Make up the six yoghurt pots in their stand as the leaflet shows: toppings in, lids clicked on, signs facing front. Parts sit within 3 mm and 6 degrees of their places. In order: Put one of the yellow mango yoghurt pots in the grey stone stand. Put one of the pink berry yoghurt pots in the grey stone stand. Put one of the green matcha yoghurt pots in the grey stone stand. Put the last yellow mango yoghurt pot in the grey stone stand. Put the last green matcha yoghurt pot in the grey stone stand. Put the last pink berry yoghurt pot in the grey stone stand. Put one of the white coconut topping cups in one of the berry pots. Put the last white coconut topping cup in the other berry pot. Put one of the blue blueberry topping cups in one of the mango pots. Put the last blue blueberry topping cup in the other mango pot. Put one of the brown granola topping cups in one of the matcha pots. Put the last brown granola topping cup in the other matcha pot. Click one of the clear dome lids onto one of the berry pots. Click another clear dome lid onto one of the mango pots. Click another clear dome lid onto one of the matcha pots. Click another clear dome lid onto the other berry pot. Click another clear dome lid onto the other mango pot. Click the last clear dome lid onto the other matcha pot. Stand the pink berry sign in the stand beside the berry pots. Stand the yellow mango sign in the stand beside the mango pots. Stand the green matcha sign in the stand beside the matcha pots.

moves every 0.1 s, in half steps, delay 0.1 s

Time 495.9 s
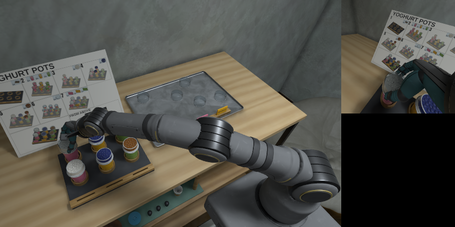C547 R420659361458587474448500585051t514506604i518569605m503570605e527600325

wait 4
R502506502
R502516502
R502522500
R502518500
hold
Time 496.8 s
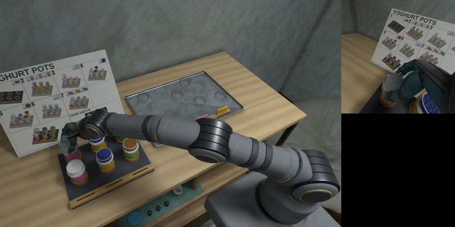C547 R420662361458587474448500585051t514506604i518569605m503570605e526602325

hold
Rt502524497i499485498m500491499
R502502500500502500500t500508500i500495500m500497500
Rt500499500i500501500m500501500
Rt500499500i500501500m500501500
R502502502498502498500t500499500i500502500m500502500
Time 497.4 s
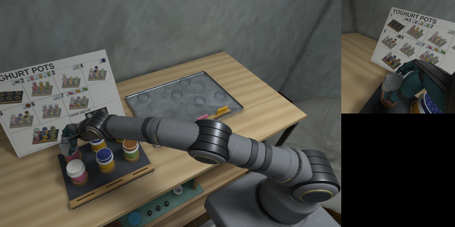C547 R419662361457587475449499586055t514504604i519571605m503572605e526602325

R504498502t500498500i500502500m500502500
R508486505500504500500t499495500i499505500m500506500
R517470513500506500500t499492500i499510500m500510500
R541462533500512500500t499491500i499511500m500511500
R564464555500520500500t499495500m500507500
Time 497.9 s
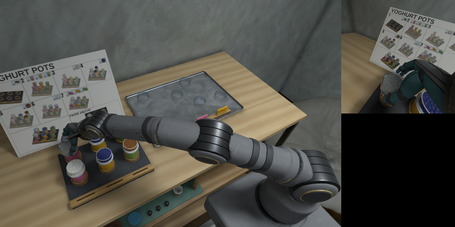C547 R421660362457587476451500587070t513497604i518580606m503580605e527597324

R590476575500528500500
R605486586500532498500
R614494594502534498500i500499500
R616498595502536498500
R614500598500536498500
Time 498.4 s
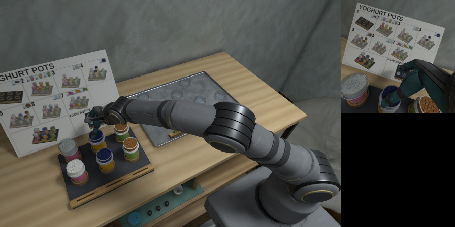C547 R443655381453587487473500596078t513494604i518584605m503585605e535583322

R610502600500538498500
R606502604500538498500
R599502609500538498500
R589500617500538498500
R576502627500540496500
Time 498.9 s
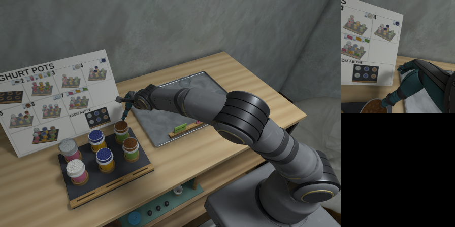C547 R465656402451587500500500600078t513494604i518584605m503585605e537580324

R550500635502540498500
R529504638502538498500
R511516638502534498500
R504534624500530500500
R500562584500520500500
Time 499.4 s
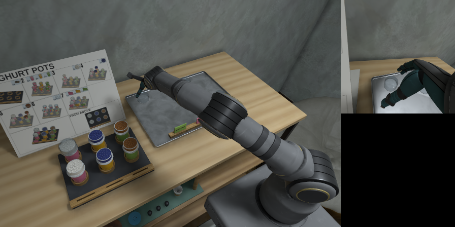C547 R477658437456589515532500595078t513494604i518584605m503585605e532601343

R499582542
R499576514502504502500
R500556504
R500530500
hold
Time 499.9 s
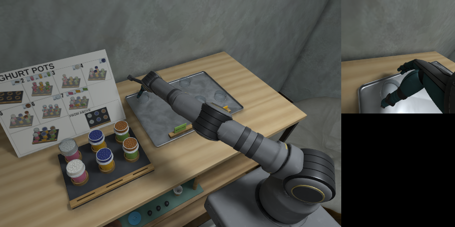C547 R477673445457588519539500592078t513494604i518584605m503585605e533614349

hold
hold
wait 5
R502512498
R502524498
R502532498
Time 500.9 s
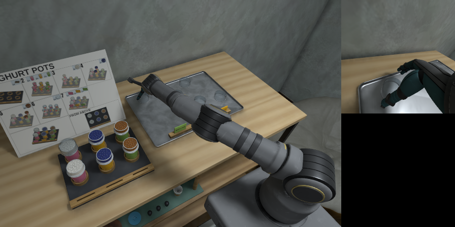C547 R476675445457588519539500592078t513494604i518584605m503585605e532615349

R504530500
R502518500
R502508500
hold
hold
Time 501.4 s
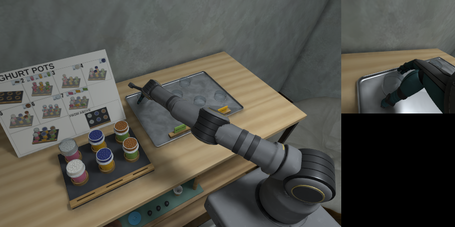C547 R476680445457588519539500592078t513494604i518584605m503585605e532618349

hold
Rt500506500i500494500m500495500
Rt500512500i500489500m500489500
Rt500512500i500489500m500488500
R502498502500502500500t500510500i500489500m500488500
Rt500511500i500488500m500488500
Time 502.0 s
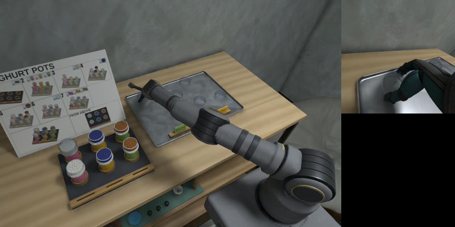C547 R476680445457588519539500592055t513505605i518573605m503573606e532618349

Rt500501500i499500500m500497500
Rt501513499i500496499
R500496498t501524497i500490499m501497499
R500482494t502530495i500483498m501493498
R499466486498496500500m500491498
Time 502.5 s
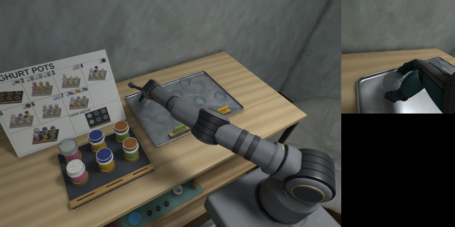C547 R476679444457588519540500592049t513509604i518571605m504571606e532617349

R495446462500488500500t502528494i499479497m500488497
R489434433500480500500m500488498
R480432399500470500500
R475438378498462498500
R466442368498458498500
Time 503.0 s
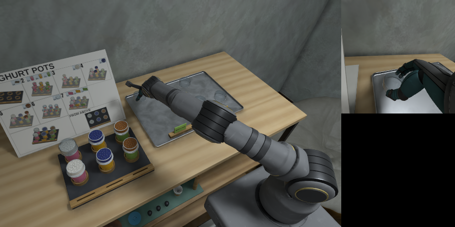C547 R473665427454588511523500597043t513512604i518568605m503568605e531596335

R454444369498456500500
R442444376500456500500
R433442381500456500500
R425442383500456498500
R421444388498458498500
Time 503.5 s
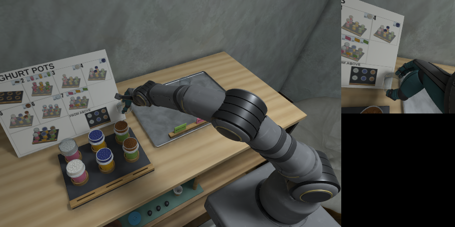C547 R459652397453588495488499599043t513512604i518568605m503568605e538580325

R417448390498458500500
R420458396498460500500
R433488415498466502500
R453522437498474500500
R473542468
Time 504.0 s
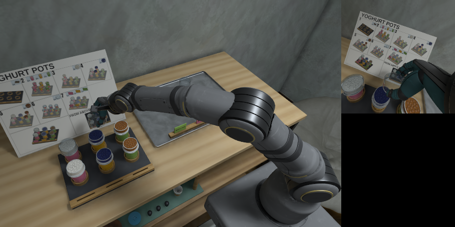C547 R442647374457589481460500591043t513512604i518568605m503568605e538579323

R491542489
R500528498
R502512502500500502500
hold
hold
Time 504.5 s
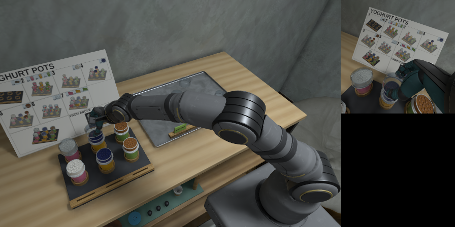C547 R441653373458588480458500591043t513512604i518568605m503568605e537581324

hold
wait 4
R504512500502500504500
R504524498505500508500
R504536498
R502540500
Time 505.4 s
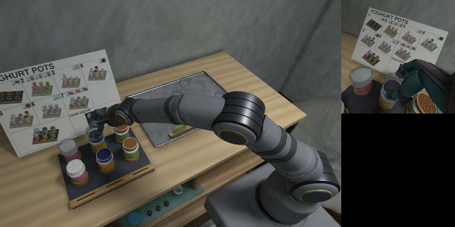C547 R441656373455587482458497591043t513512604i518568605m503568605e536581324

R502538500
R502534500
R502528502
R502530502500500500500
R502528500t499528494i499482497m500491498
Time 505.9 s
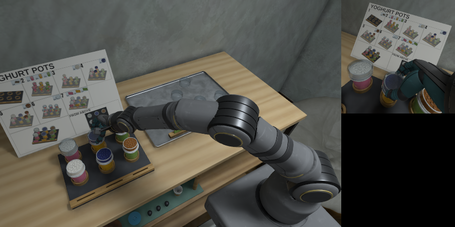C547 R441662373453587482458496590046t515509604i518569605m503568605e534584325

R502524500t500529494
R500510498
R500494500
R500480498
R500472500
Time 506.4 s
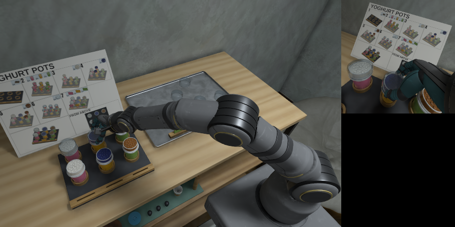C547 R441662373454587482457496590049t515508605i518570605m503570605e535584325

R502472502
hold
hold
hold
R502508500
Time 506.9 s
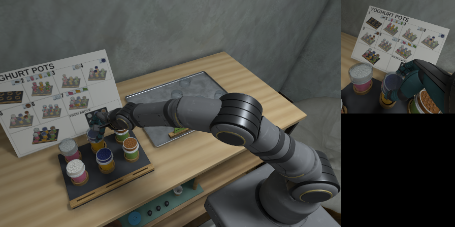C547 R441659373454587482458496590051t514507605i518571605m503570605e536582324

R502520500t503531493
R502524500
R500518502
hold
R502504502
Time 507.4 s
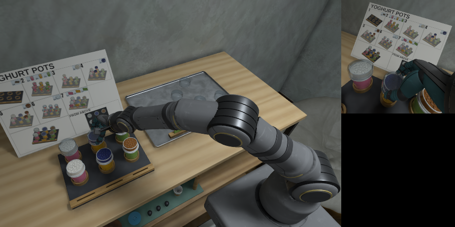C547 R441662373454587482458496590051t515507604i518571605m503570605e534584325

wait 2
R502504500t500516498i499490499m500495499
Rt499500500i500499500m500499500
Rt500499500i500501500m500501500
R502504500500502500500t500498500i500501500m500501500
Rt500499500i500502500m500502500
R504498502500502500500t500498500i500502500m500503500
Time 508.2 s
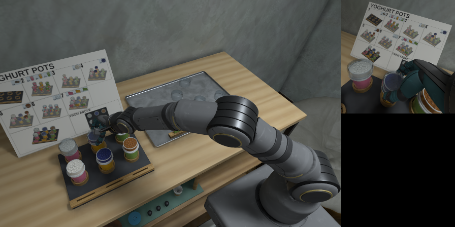C547 R441663372454587483458496591056t516504604i518574605m503572605e534585324

R510484505500502498500t499493500i500508500m500509500
R523470514500502496500t498489500i500512500m501513500
R551466532501502492500t498491500i500509500m501509500
R580472552503502488500t498496500i500503500
R608486568507502485500
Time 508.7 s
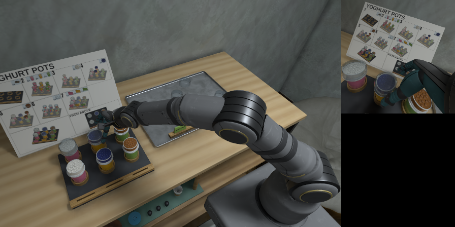C547 R449658378458589484460497591079t514493604i518586605m503584605e539578325

R624500579507502481500
R631510582506502479500
R629512586506502479500
R624514593506502479500
R620514599506504479500
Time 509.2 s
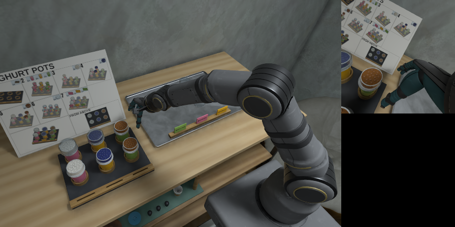C547 R479660397471595490461498592078t513494605i518585606m503584605e551570335

R613514608506504479500
R603514614506504479500
R594514623506502479500
R584514630506502479500
R575514635507502481500
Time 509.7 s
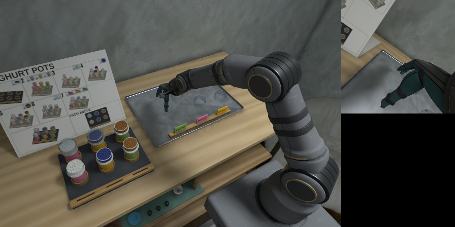C547 R503663424488599496463499593078t513494605i518585606m503584605e558574349

R566518633507504481500
R559526620507504483500
R548534599505502486500
R531540562
R512540527
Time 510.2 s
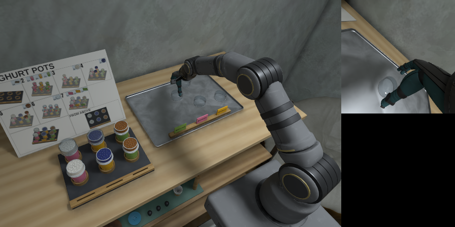C547 R515669449500600499464501593078t513494605i518585606m503584605e558585361

R502528504502500500500
hold
R500502500502500500500
hold
hold
hold
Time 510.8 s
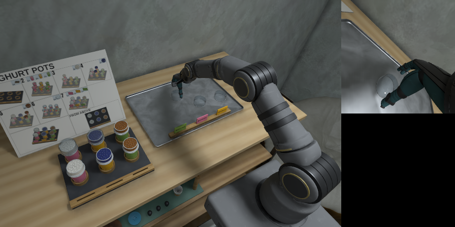C547 R516674450500600500464500593078t513494605i518585606m503584605e558590364

hold
R500500498
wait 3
R500512500
R500524502
R502532502
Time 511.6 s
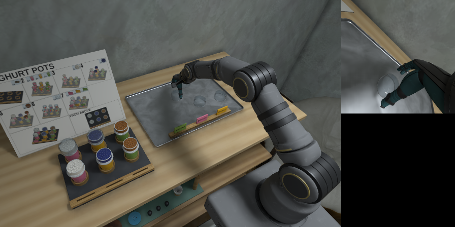C547 R516676450500600500464500593078t513494605i518585606m503584605e557591365

R502530502
R502520500
hold
hold
hold
Rt500505500i500495500m500494500
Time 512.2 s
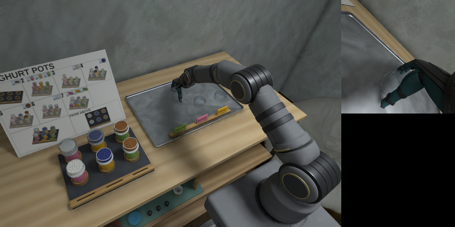C547 R516680450500600500464500593078t513494605i518585606m503584605e557593366

R500498500500502500500t500511500i500489500m500489500
Rt500511500i500489500m500488500
Rt500510499i500490499m500488500
Rt500510500i500490500m500488500
R500500500500502500500t500501500i500501500m499500500
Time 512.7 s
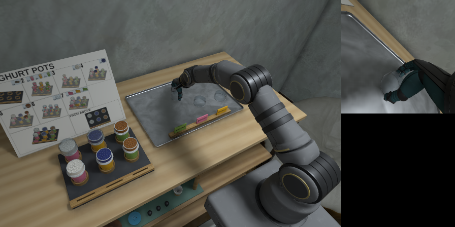C547 R516680450500600500465500594053t513505604i518571605m503570605e556593365

Rt500511500i499497500m500499500
R500496500t501523498i499490499m500496499
R498482496t501529495i499483498m501491498
R491466487500498500500
R473450466500492500500t502527494i500480497m501487497
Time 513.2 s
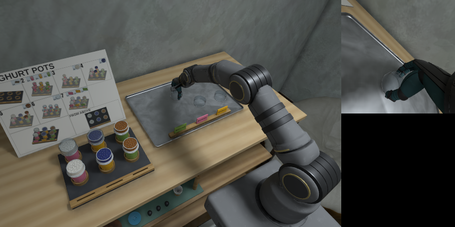C547 R515677449500600500466500594047t513511605i517571605m503571605e556591364

R453442441500484500500i500480497m500487498
R433440417500478500500
R420444402500474500500
R412450394498472500500
R409452391498472500500
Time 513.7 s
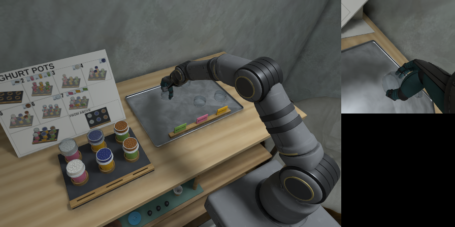C547 R500664431500600501450499587043t513512604i518568605m503567605e554579353

R409454391498472500500
R409454391500470500500
R409456391500470500500
R409456391498470500500
R411456390498472500500
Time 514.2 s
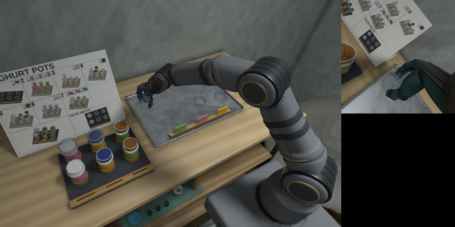C547 R480655407500600501433499574043t513512604i518567605m503568605e552574343

R414458394498472500500
R423474406500476500500
R436494423500480500500
R460516453500488500500
R485528481
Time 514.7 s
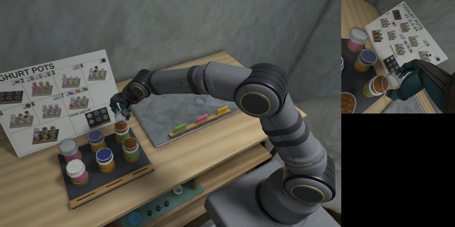C547 R461650384500600500419500559043t513512604i518567605m503568605e547574335

R500524498
hold
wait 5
R502498502
hold
hold
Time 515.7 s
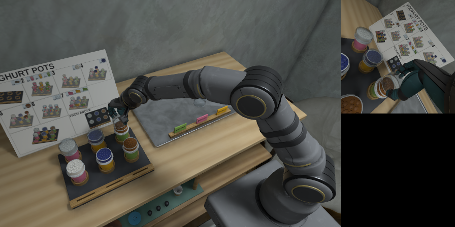C547 R461653384500600500419500559043t513512604i518567605m503568605e546574336

R502512502498500504500
R502526500499500508500
R502538500499500508500
R502540500
R502538500t501526494i499484497
R504542500
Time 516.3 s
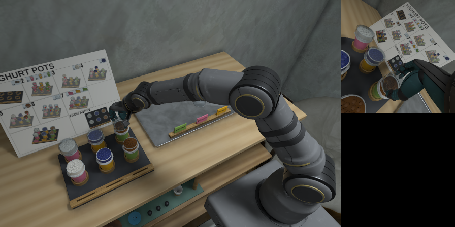C547 R461659384496600500419497559045t513510604i518567605m503568605e545576337

R500532502
R504532500
R504532500
R504520500
R504506502
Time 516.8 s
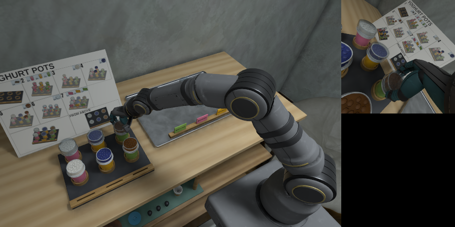C547 R461663384495600500419495559048t513509604i519569605m502569605e544577337

R502492502
R502478502
R502468500
R502472500
hold
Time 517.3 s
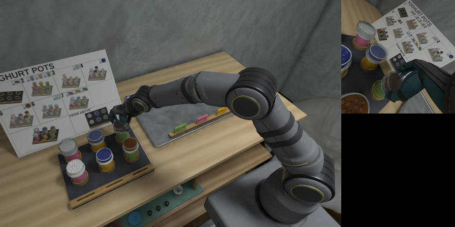C547 R461659384496600500419497559050t513507604i519570605m502570605e546576337

R502494502
hold
hold
hold
R502510500
R502520500
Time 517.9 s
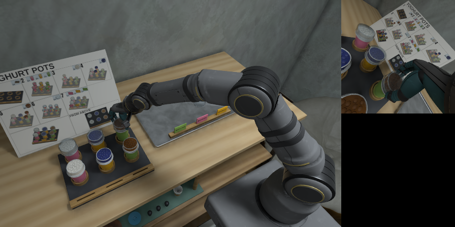C547 R461659384496600500419497559051t513507604i519570605m502570605e546576337

R502522502
R502518502
hold
hold
hold
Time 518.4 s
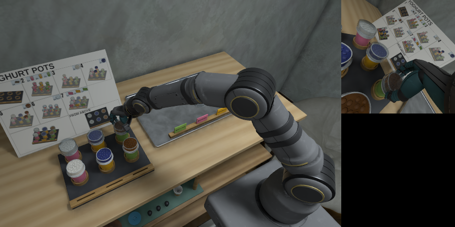C547 R461662384496600500419497559051t513507604i519570605m502570605e545577337

Rt501516498i499490499m501494499
R502500500t500499500i500499500m500499500
Ri500501500m500501500
R502500500500502500500t500499500i500501500m500501500
Rt500499500i500502500m500502500
R502496502t500498500i500502500m500503500
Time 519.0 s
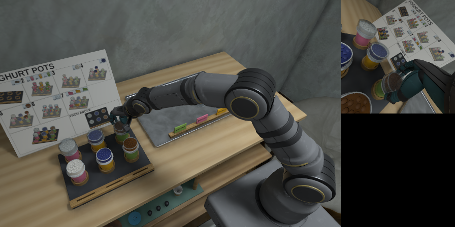C547 R461663384496600500419497559056t513504604i520573605m502573605e544577337

R507484508500502500500t500492500i499508500m501509500
R513470515500504500500t500489500i499513500m501513500
R535466535500510500500i499510500m501509500
R557472560500518498500t500496500i499503500
R583488582500524498500m501500500
